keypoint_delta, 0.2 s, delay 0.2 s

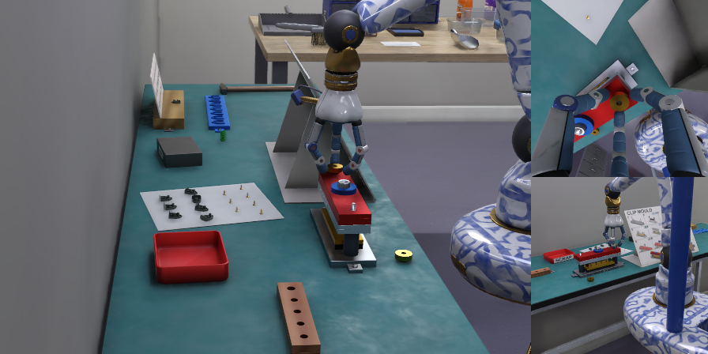R 143 510 1505, -1 100 0, 90 1 44, 35, tips 0 -25 146, 22 13 146, -22 12 147. Base. Camera 623, 1 34 94, 100 -2 0

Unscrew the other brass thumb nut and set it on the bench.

R500500500504500503496500497t500502500i498499500m503499500
